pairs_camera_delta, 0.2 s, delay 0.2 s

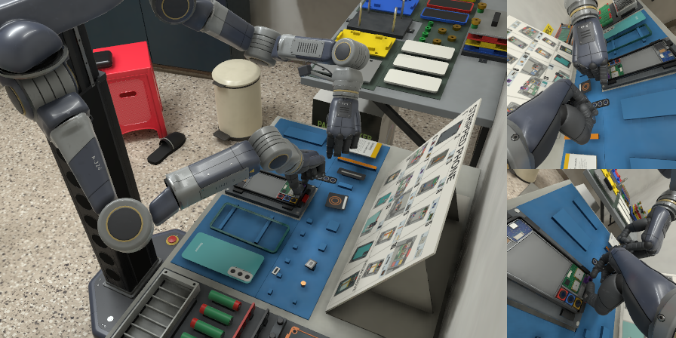R 120 44 1149, 24 76 60, 45 -64 63, 2, tips 18 35 106, 18 57 108, 6 45 63, -10 42 56, -22 41 51. L 187 -37 1192, -5 76 64, 13 -64 76, 0, tips 21 -44 80, 18 -48 125, 6 -43 74, -10 -40 66, -22 -39 60. Base. Camera 834, -5 -74 -67

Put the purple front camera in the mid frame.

R: position x=+1 y=+1 z=+2 rotation rx=+0.0 ry=-2.1 rz=-0.8 grip=-2 thumb thumb_x=+1 thumb_y=+4 thumb_z=-2 index index_x=+1 index_y=-4 index_z=-1 middle middle_x=+0 middle_y=-1 middle_z=+1 ring ring_x=+0 ring_y=+0 ring_z=+0 little little_x=+1 little_y=-1 little_z=+1 | L: thumb thumb_x=+0 thumb_y=+0 thumb_z=-1 index index_x=+0 index_y=+0 index_z=+0 middle middle_x=+0 middle_y=+0 middle_z=+0 ring ring_x=+0 ring_y=+0 ring_z=+0 little little_x=+0 little_y=+0 little_z=+0 | base forward=+0 left=+0 turn_left=+0.0
